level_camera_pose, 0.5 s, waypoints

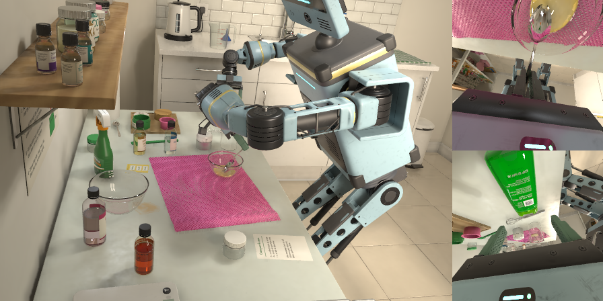R 72 614 1793, 2 76 -64, 100 -1 3, 92. L 124 592 1303, 63 78 6, -9 0 100, 9. Base. Camera 714, 5 43 90, 99 -10 0
R518654698502576436600499503092 L531648576563578506491500600009 B500500500

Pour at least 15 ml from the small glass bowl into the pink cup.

R518654698502577436600499503092 L532648582563578506491500600000
